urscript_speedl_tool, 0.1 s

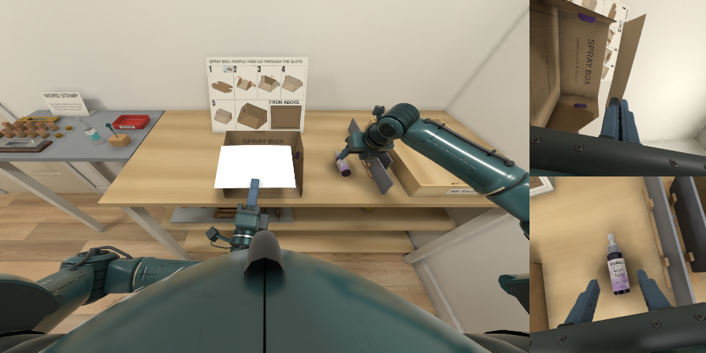R 295 402 448, 0 89 45, 100 0 0, 55. L -25 358 288, 12 -23 97, 1 -97 -23, 2. Base. Head 0 49. Camera 1267, 0 75 66, 100 0 0

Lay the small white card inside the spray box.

speedl(in_tool([0.000, 0.000, 0.000, 0.00, 0.00, 0.00]), a=5) # right
rq_move(126) # right
speedl(in_tool([-0.058, -0.037, 0.010, 0.21, 0.01, -0.02]), a=5) # left
rq_move(255) # left
set_base([0.000, 0.000, 0.00])
set_head([0.00, 0.00])
